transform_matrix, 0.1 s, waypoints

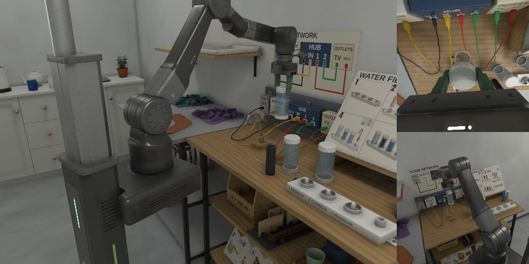R 681 -111 1055, 0 -1 -100, -29 -96 1, 56. Base. Camera -503 -806 1344, 66 68 -33, 71 -71 -3
matrix: 0.957 -0.290 -0.002 0.681 -0.290 -0.957 -0.005 -0.111 0.000 0.005 -1.000 1.055; gripper: 0.056
base: 0.000 0.000 0.000

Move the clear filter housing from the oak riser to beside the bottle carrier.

matrix: 0.957 -0.291 0.001 0.687 -0.291 -0.957 -0.003 -0.095 0.002 0.003 -1.000 1.033; gripper: 0.049
